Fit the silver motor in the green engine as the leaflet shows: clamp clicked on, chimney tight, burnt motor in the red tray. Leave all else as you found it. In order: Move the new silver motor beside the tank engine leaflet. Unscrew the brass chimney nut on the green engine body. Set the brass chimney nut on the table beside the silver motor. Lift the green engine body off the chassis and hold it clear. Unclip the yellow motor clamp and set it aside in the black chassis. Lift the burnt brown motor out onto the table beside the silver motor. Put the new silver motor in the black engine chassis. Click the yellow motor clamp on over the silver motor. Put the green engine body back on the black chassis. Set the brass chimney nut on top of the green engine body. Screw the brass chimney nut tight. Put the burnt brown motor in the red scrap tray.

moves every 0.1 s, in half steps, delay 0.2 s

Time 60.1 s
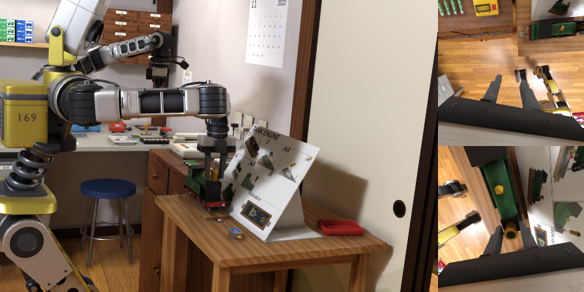C511 R504602668500600500599500515034e497536597 L452556722500600500509500400039e390522753

R499500502500610500500e498490504
R499500502500610500500
R500498500500610500500
R501500498500608500500
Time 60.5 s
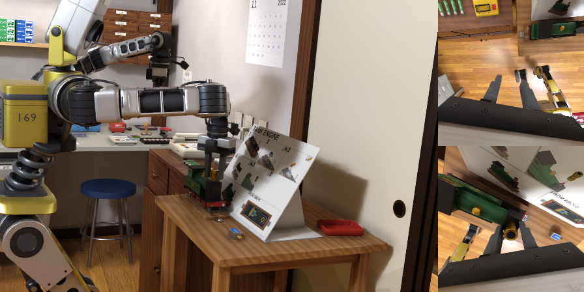C511 R504602668500600500577500436034e497534598 L452556722500600500509500400039e390522753

R500500500500608500500
R500500500500610500500e498486505
R500500500500610500500
R500500500500610500500
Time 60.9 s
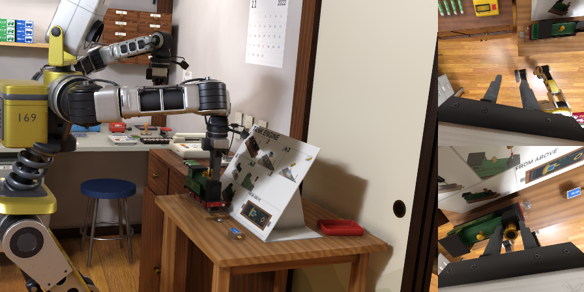C511 R504602668500600500505500400034e497532598 L452556722500600500509500400039e390522753

R500500500500610500500
R500500500500610500500
R500500500500610500500
R500500500499602502500
